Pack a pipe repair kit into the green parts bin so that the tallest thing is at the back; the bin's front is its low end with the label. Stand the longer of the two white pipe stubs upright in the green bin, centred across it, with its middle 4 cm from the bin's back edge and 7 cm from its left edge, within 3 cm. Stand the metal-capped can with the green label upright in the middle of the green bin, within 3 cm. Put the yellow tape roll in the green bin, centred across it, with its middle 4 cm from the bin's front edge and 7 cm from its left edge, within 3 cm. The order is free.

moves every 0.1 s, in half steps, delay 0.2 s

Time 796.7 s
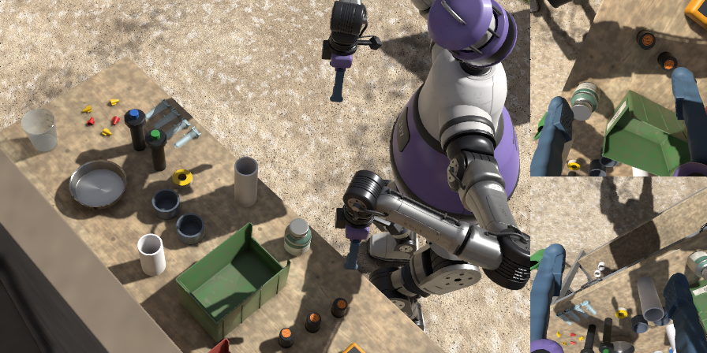C556 R547859565500600500495500400100e567818642 L551878461500600500496500400100e624833430

hold
L499504502499500502500
L499510502500500504500
L496522503501500510500
L495534504501500514500
L494550506501500519500
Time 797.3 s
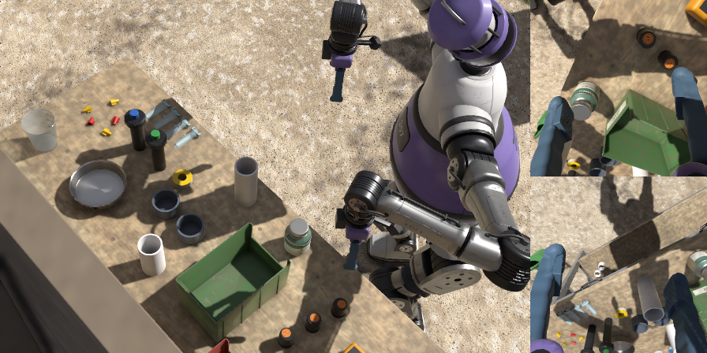C556 R547859565500600500495500400100e567818642 L550882462494600500496500400100e625836428

L491562508500500525500e528546486
L487568515500500528500
L484566521500500528500
L479558529501500526500
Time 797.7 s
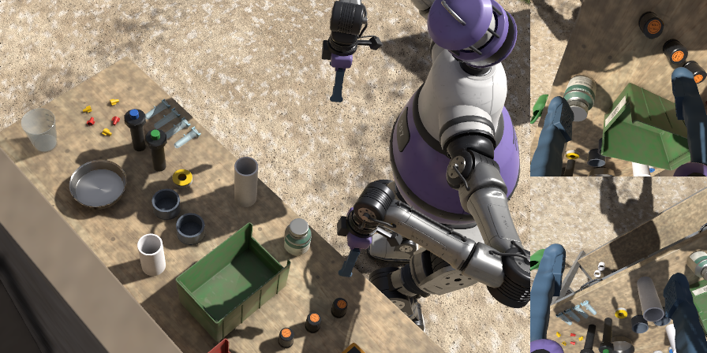C556 R547859565500600500495500400100e567818642 L548894464478598501496500400100e631845425

L472544537502500522500
L467526543500500516500
L464510548500498509500
L464502548500498504500
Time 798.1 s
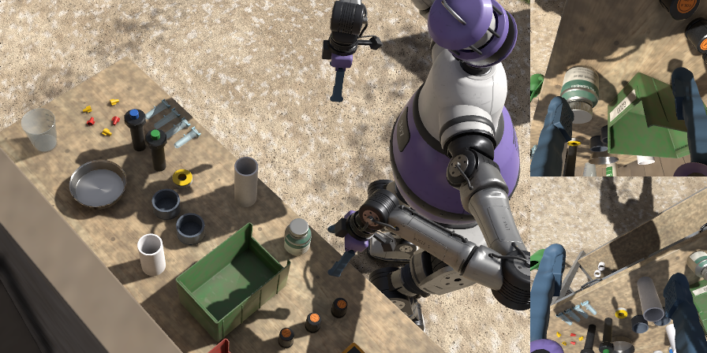C556 R547859565500600500495500400100e567818642 L542904474461592501496500400100e628850424

L467498543501498503500e400666503
L469492538501496503500e401636525
L470488541
L467488546
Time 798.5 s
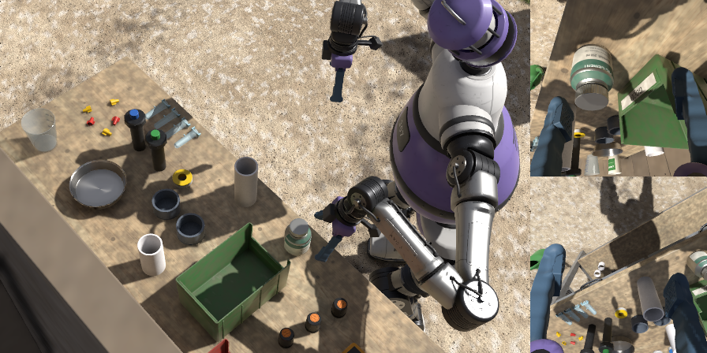C556 R547859565500600500495500400100e567818642 L535903482459591501498501400100e607880425

L458486559500498500500e401532545
L447482574500496500500e390500553
L441478580e396478554
L441478580500498500500e409464552
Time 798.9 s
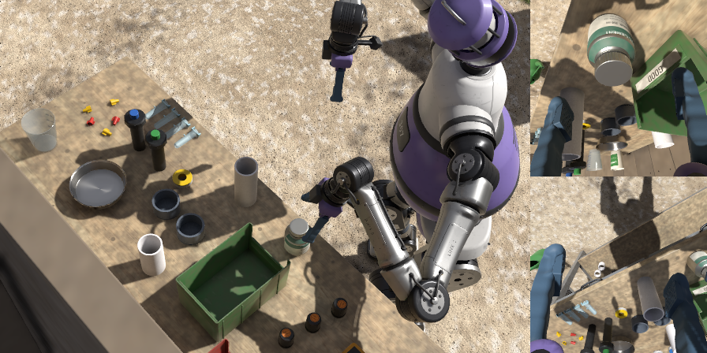C556 R547859565500600500495500400100e567818642 L526900495460592500500500400100e585889436

L441478580500496500500e418452552
L442480578e429446552
L447480574502498501500e442446550
L452482565e452460549
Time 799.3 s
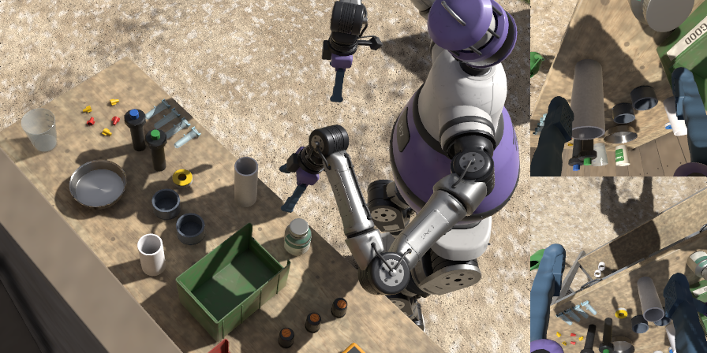C556 R547859565500600500495500400100e567818642 L512894515460592498502499400100e566878448

L461486554502498501500e465470542
Re499496502 L469490542e475472532
L480494528e485478519
L488496516502500501500e491494511
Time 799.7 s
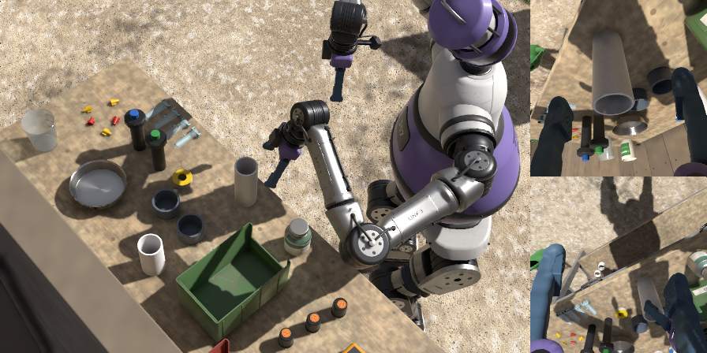C556 R547859565500600500495500400100e567817642 L504891526460592498504499400100e557870459

L493494508
hold
hold
hold
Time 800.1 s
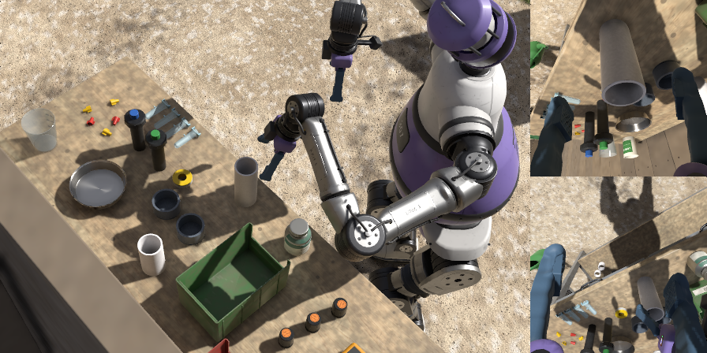C556 R547859565500600500495500400100e567818642 L503891528460592498504500400100e556869461

L492510498
L485522498
L476538498
L469550498
L466554499499500502500
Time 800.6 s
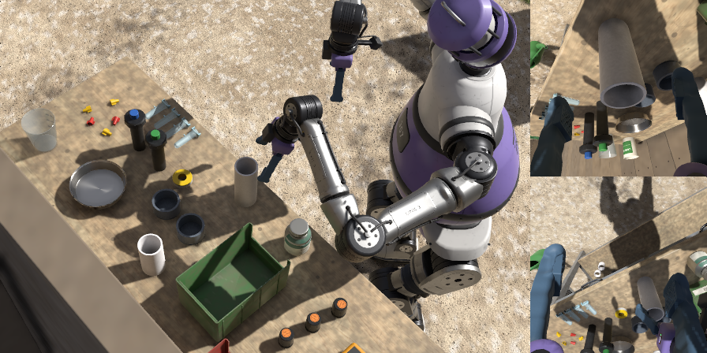C556 R547859565500600500495500400100e567818642 L501894528460591499504500400100e555871461

L467550497
L474542497
L480530498
L487518499
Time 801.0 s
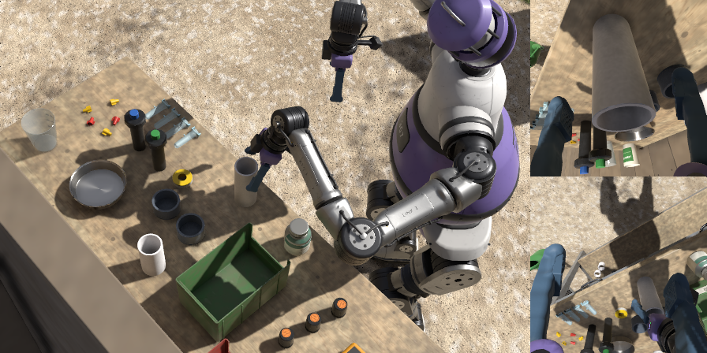C556 R547859565500600500495500400100e567818642 L493906528459591498504500400100e555876462

L493510501
L497506501
hold
hold
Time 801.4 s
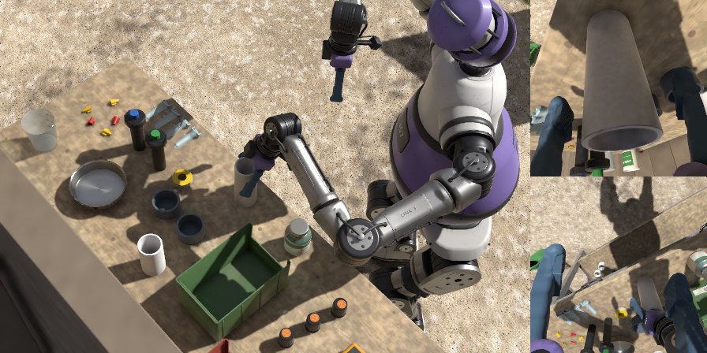C556 R547859565500600500495500400100e567818642 L491910528459591498504500400100e555878463

L500500500500500500460
L501500498500500500460
L501500498500500500460
hold
L500500500500500500471
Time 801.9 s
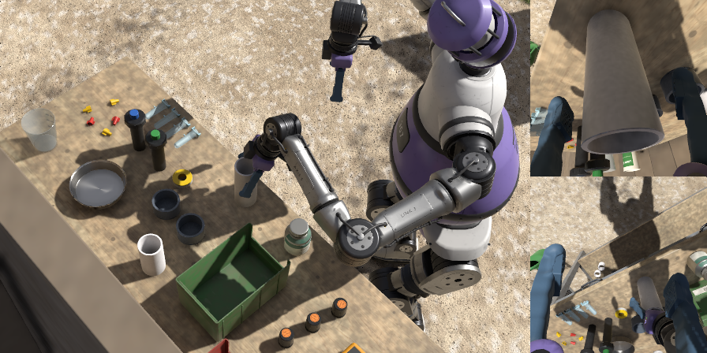C556 R547859565500600500495500400100e567818642 L491910527459591498504500400081e555878462

hold
hold
hold
hold
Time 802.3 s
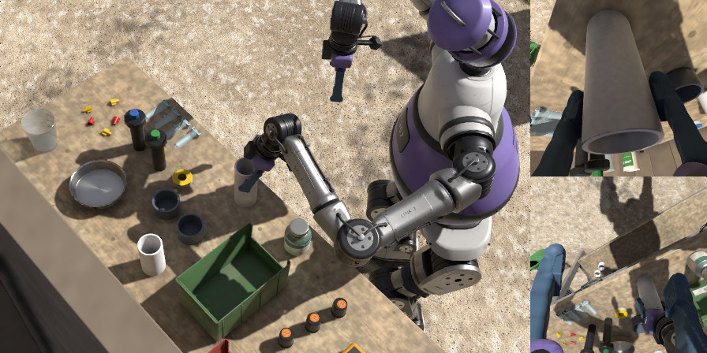C556 R547859565500600500495500400100e567818642 L491910527459591498504500400060e555878462

hold
L500494500
L500488500
L499472497500498500500
L499458490500496500500
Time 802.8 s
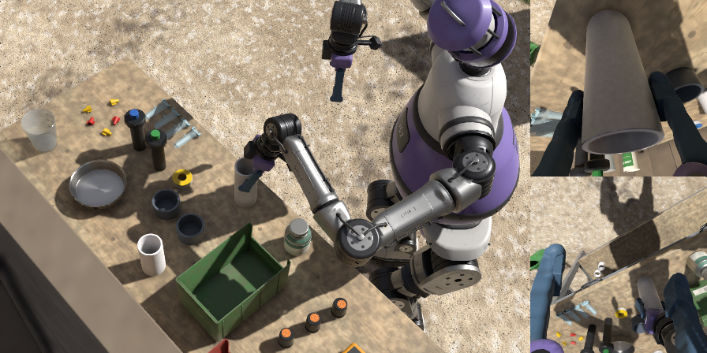C556 R547859565500600500495500400100e567818642 L491909527459591498504500400060e555877463

L496442479502494501500
L494432467500490500500e501460494
L492426454500484500500
L489424441500482500500
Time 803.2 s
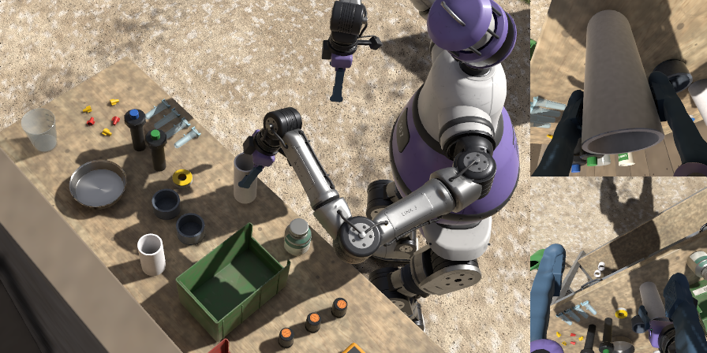C556 R547859565500600500495500400100e567818642 L490899524459591497507500400060e555871462

L487426433500480500500
L487434429500478500500
L486446423500478500500
L484458418500478500500
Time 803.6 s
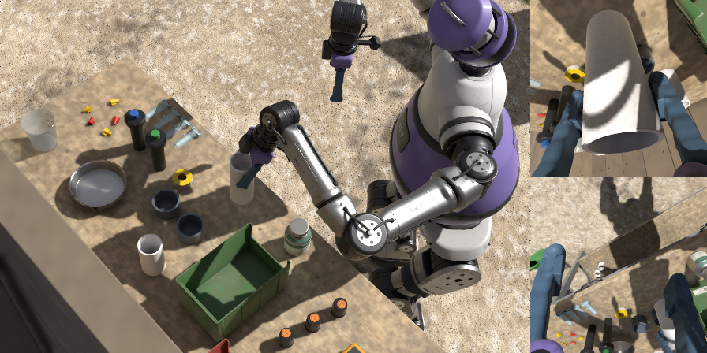C556 R547859565500600500495500400100e567818642 L487881509461591491524500403060e557864459

L485472413499478502500
L483484408497478501500e516486479
L481492404500478500500e520488477
L481496402500478500500
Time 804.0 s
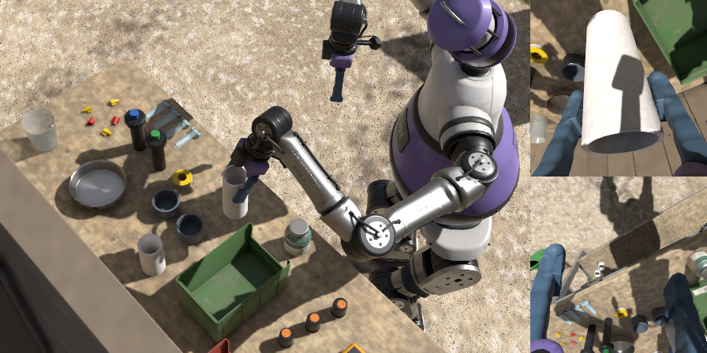C556 R547859565500600500495500400100e567818642 L483874489463591484540500408060e560861455

L482500401500478500500
L481500402499478502500
L482500405499480502500
L483498408498480499500
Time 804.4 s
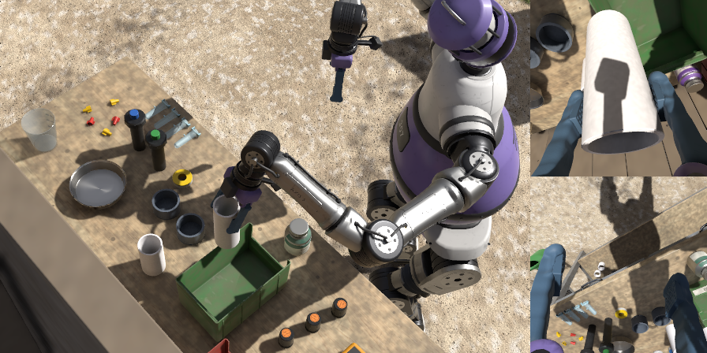C556 R547859565500600500495500400100e567818642 L479874470466592479553501416060e563860451

L485498420500482500500
L488498440499486502500
L493498459497492501500
L495498476499496502500
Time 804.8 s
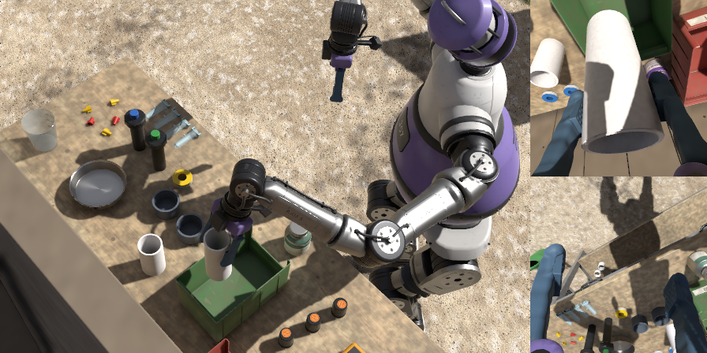C556 R547859565500600500495500400100e567818642 L475874450469592475565501424060e563858452

L497498489499498502500
hold
hold
hold
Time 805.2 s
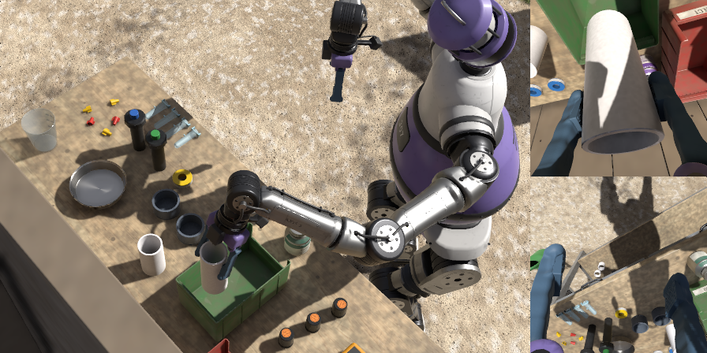C556 R547859565500600500495500400100e567818642 L474874446470591473567500426060e562858452

hold
L499510502
L497524501
L497544498e506516490
L497558496e508524486
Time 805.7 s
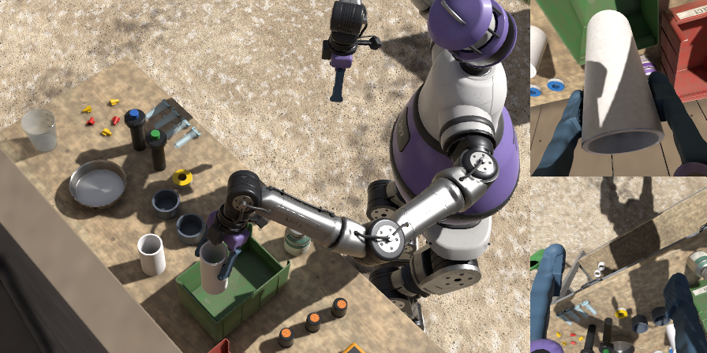C556 R547859565500600500495500400100e567818642 L474876446470591473567500426060e563859452

L497568496e508530486
L497570498e510532487
L497570498501500498500e507530492
L496568500e507528495
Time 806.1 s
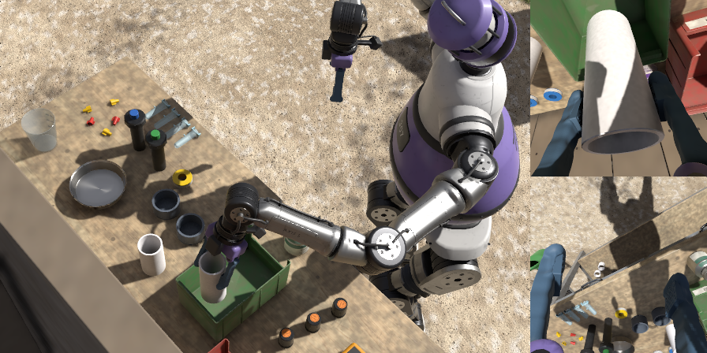C556 R547859565500600500495500400100e567818642 L473891445470591472567500426060e565866449

L496560500e507522495
L498548499
L501534498
L500522500
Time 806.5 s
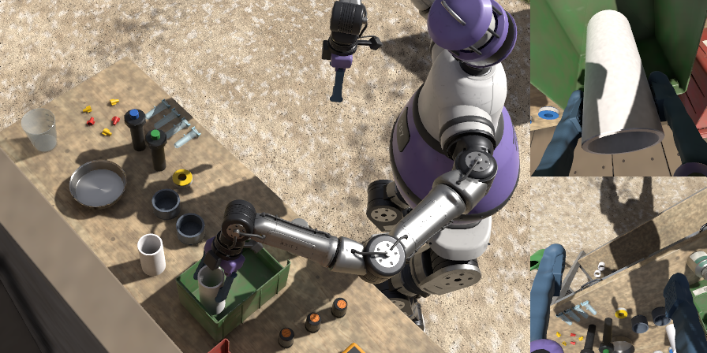C556 R547859565500600500495500400100e567818642 L472905445471592473567500426060e566871448

L500512500
L500506500
hold
hold
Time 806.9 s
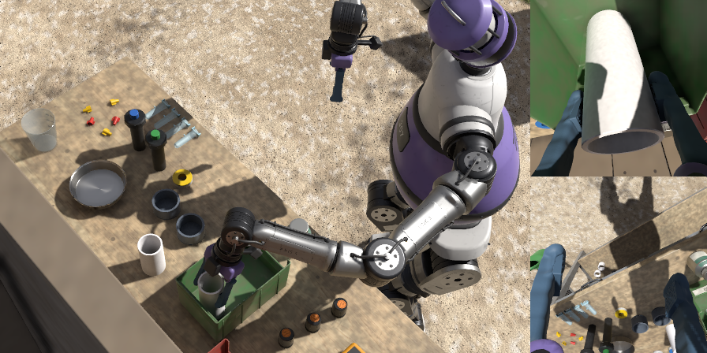C556 R547859565500600500495500400100e567818642 L472909445470592473567500426060e566872447

L500502500500500500517
hold
hold
L500500500
hold
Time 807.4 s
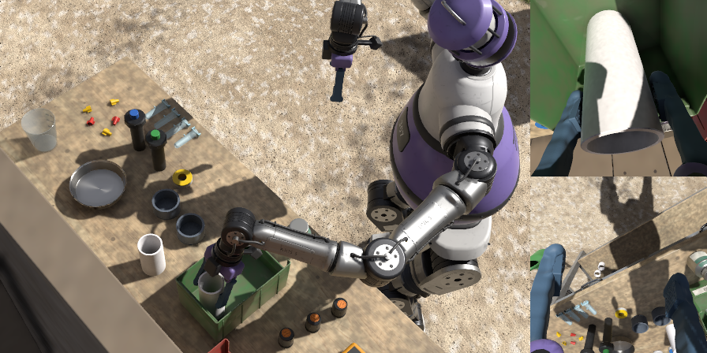C556 R547859565500600500495500400100e567818642 L472909445470592473567500426077e566873447

hold
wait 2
L503494502
L509486508
L521480519501500498500
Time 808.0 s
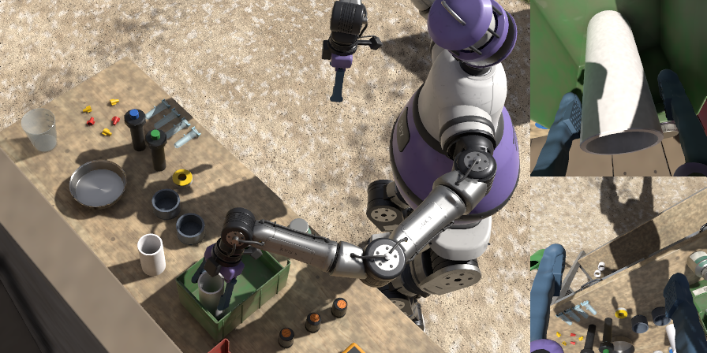C556 R547859565500600500495500400100e567818642 L472908445470592473567500426077e566872447

L533478530
L547476543504500497500
L557474553505500496500
L567478561506500494500
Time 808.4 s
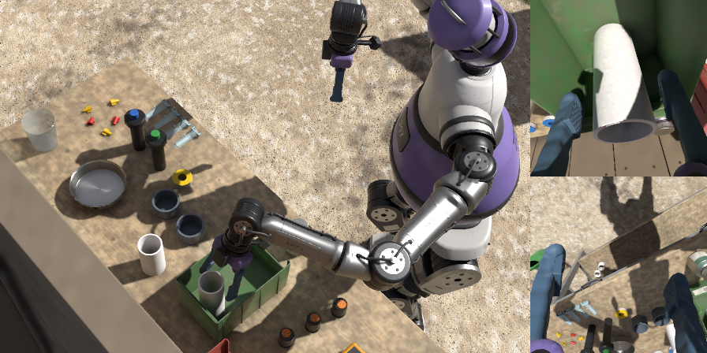C556 R547859565500600500495500400100e567818642 L479903451471592474567500426077e570872443

L571482565507500492523
L573486566507500492500
L573488566506500494500e520492484
L575496567507500492500e516492488
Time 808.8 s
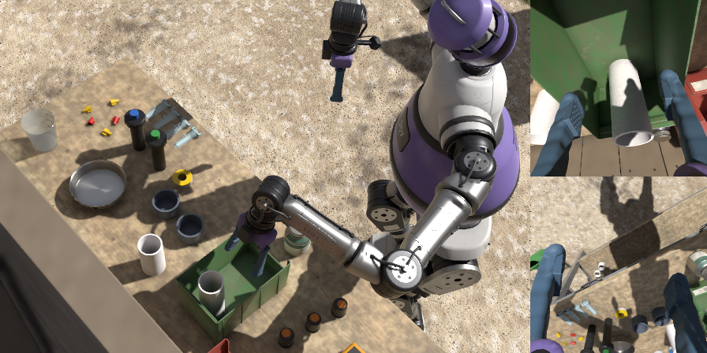C556 R547859565500600500495500400100e567818642 L495899465475594477567500426080e575872439

L575502567507500492500e511502492
L573510566507500492500
L571518565507500492500
L569522564507500492500e508494493
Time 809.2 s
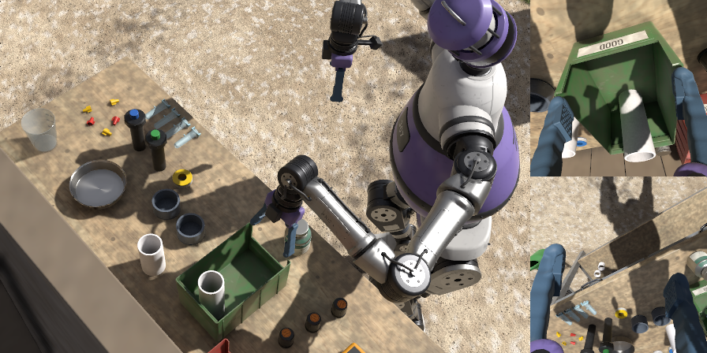C556 R547859565500600500495500400100e567818642 L514900481479596482567500426100e578872437

L569524562507500492500e504492497
L559520554506500494500e500498500
L545518542503500495500
L532512529503500495500
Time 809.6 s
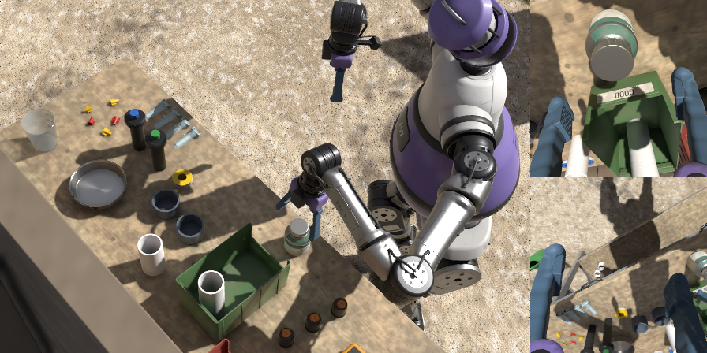C556 R547859565500600500495500400100e567818642 L527904492482597485567501426100e579871436

L520508518
L508504509
hold
hold
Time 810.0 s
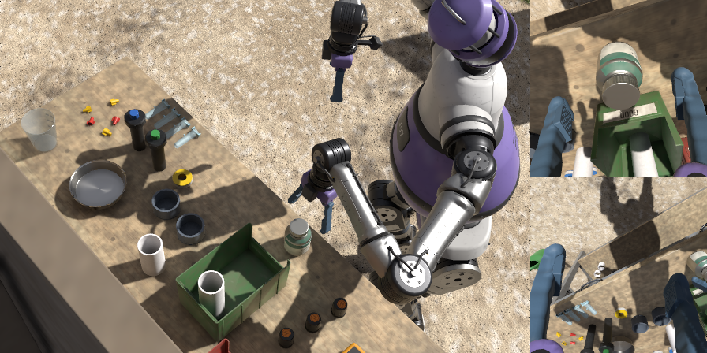C556 R547859565500600500495500400100e567817642 L532906497484598486567500426100e578872437

hold
L497508498
L493520496
L489534491
L485546489502500501500
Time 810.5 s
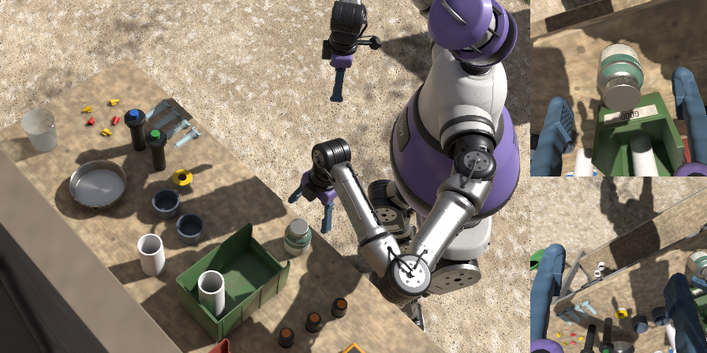C556 R547859565500600500495500400100e567817642 L531907497485598486567500426100e578872437

L484552488
L486552488
L488548489
L488542489
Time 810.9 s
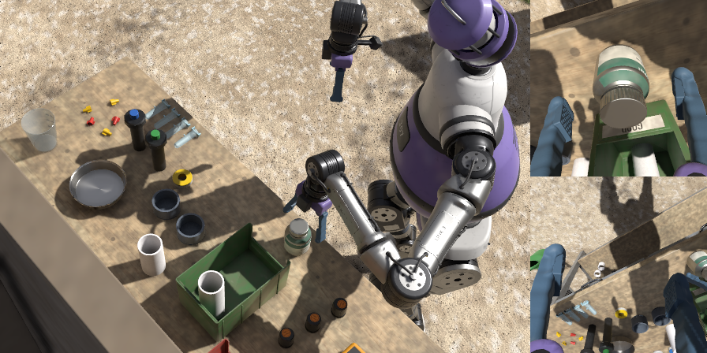C556 R547859565500600500495500400100e567817642 L528919494485598486567500426100e581876436

L491534492
L494526494
L495516497
L497508498
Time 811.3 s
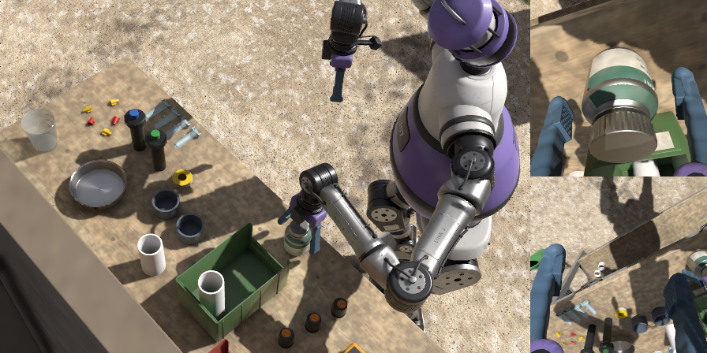C556 R547859565500600500495500400100e567817642 L526926492484598486567500426100e582879435

L498504499
hold
hold
L502500501500500500460
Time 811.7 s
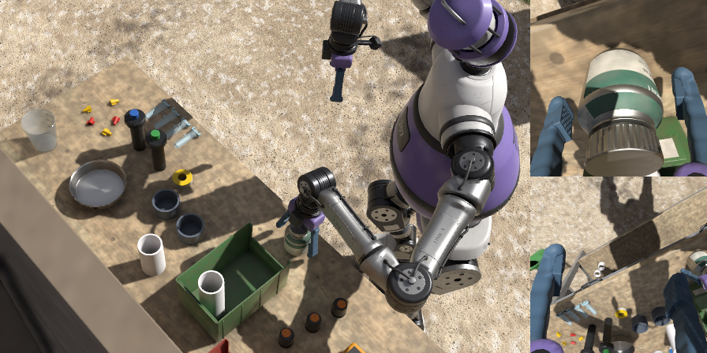C556 R547859565500600500495500400100e567817642 L525928492484598486567501426100e582879435

hold
L500500500
hold
hold
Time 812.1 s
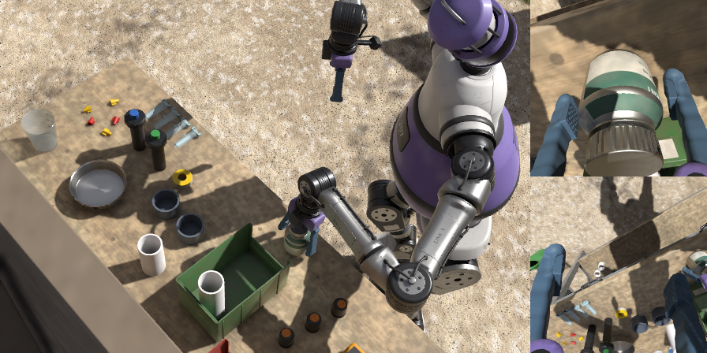C556 R547859565500600500495500400100e567817642 L525928492484598486567501426070e582879435

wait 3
L500496500
L500488500
L498470499
L497456498
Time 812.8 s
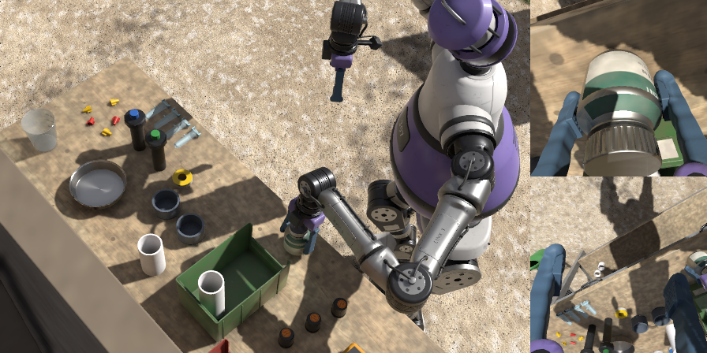C556 R547859565500600500495500400100e567818642 L525927492484598487567501426070e582879435

L489442491
L480434482
L468434471e491474504
L455438461e492472502
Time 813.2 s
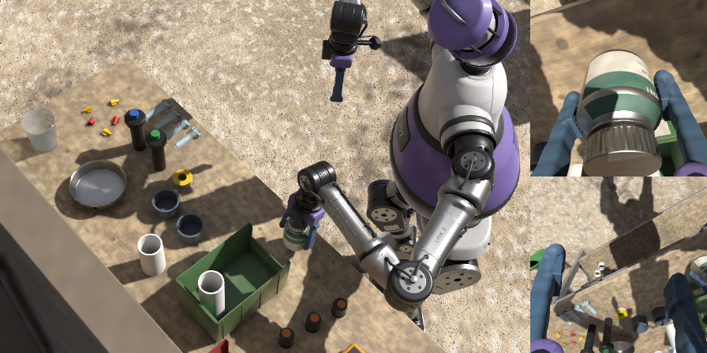C556 R547859565500600500495500400100e567817642 L522915490484598487567501426070e581875436

L445444451
L439450445498500499500
L438452442
L436454443
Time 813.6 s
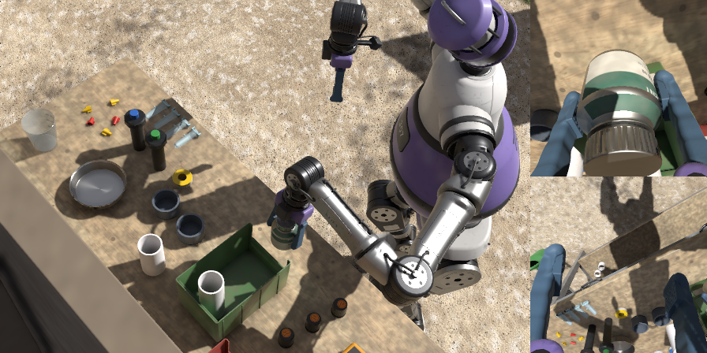C556 R547859565500600500495500400100e567818642 L512904481485598487567500426070e578871437

L436460443
L437466444
L445476451
L455484461
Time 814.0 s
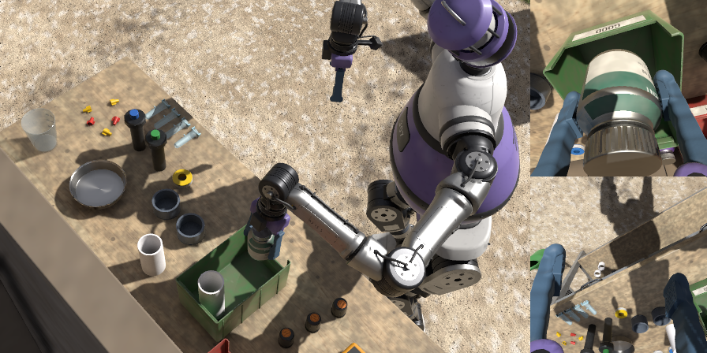C556 R547859565500600500495500400100e567818642 L498895468486598487567500426070e572867442

L469492473
L481496485
L491498492
hold
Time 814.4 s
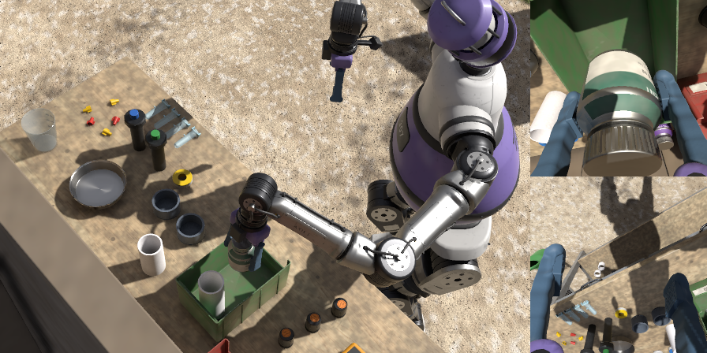C556 R547859565500600500495500400100e567818642 L489892460485598486567500426070e569866445

hold
hold
L501510498
L499524497
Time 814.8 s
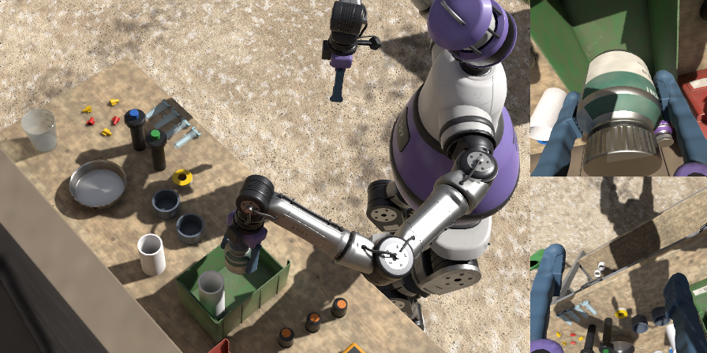C556 R547859565500600500495500400100e567818642 L488892460485598486567500426070e568866445

L497542498
L495556497
L496566495e508522493
L497570494e508522493
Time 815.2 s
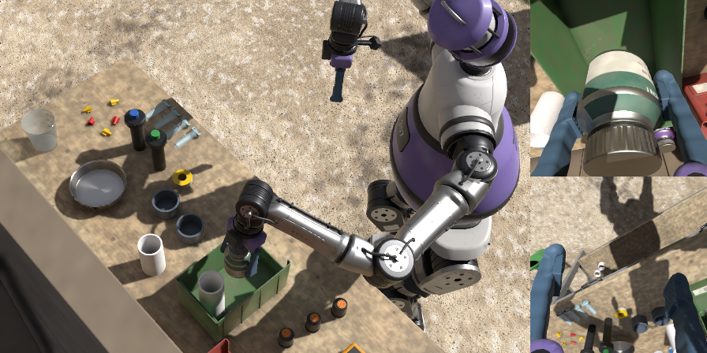C556 R547859565500600500495500400100e567818642 L488899459485598486567500426070e569869444

L497570494e507522495
L496568495e506522497
L496558495
L497548496
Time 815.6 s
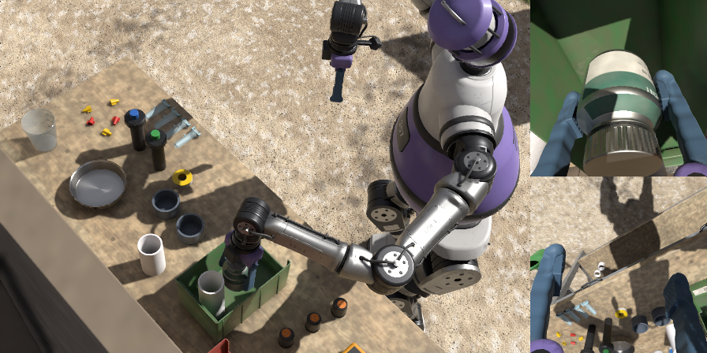C556 R547859565500600500495500400100e567818642 L487916458485598486567500426070e571874443

L498534499
L500522500
L499510502
L501504503
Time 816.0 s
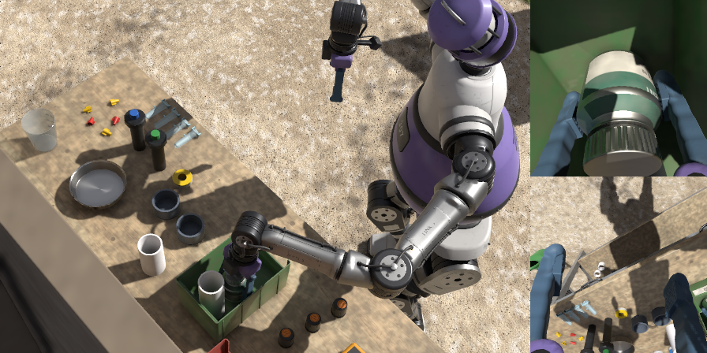C556 R547859565500600500495500400100e567818642 L486926457485598486567500426070e571878443

L502502501
hold
L500500500500500500500
L500500500
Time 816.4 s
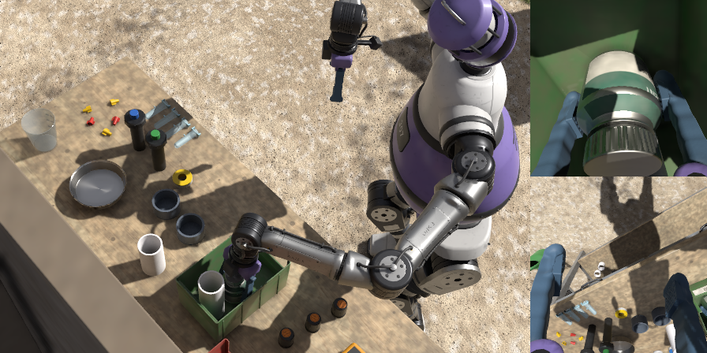C556 R547859565500600500495500400100e567818642 L486927458485598486567500426070e571878443

L500502500500500500515
hold
hold
hold
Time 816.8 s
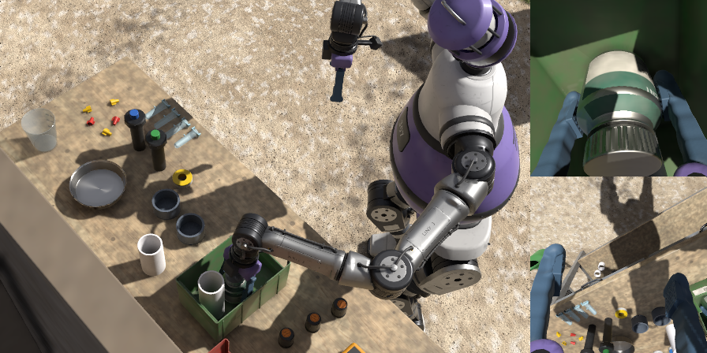C556 R547859565500600500495500400100e567818642 L486927458484598486567500426076e572878443

hold
hold
L502490501
L503480502
L506462506
